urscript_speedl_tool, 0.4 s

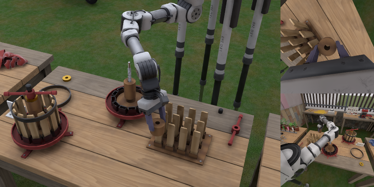R 60 813 846, 18 96 -19, -71 -1 -71, 55. Base. Camera 1016, 0 62 78, 100 1 0

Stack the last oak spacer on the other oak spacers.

speedl(in_tool([-0.169, -0.042, -0.202, 0.07, -0.01, -0.25]), a=5)
rq_move(151)
set_base([0.000, 0.000, 0.000])
